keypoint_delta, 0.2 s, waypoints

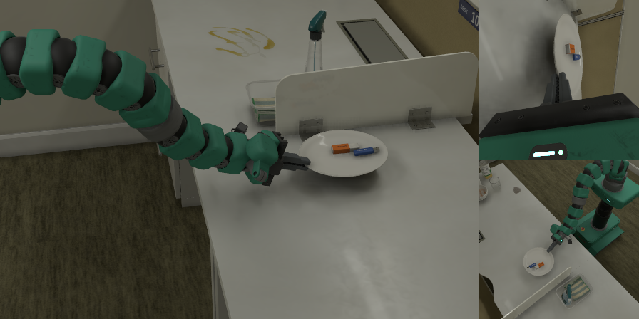R 130 978 1467, 87 38 33, 35 -93 14, 3. Camera 1778, -1 55 84, 100 1 0

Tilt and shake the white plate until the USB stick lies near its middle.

R495505498511472504505479501
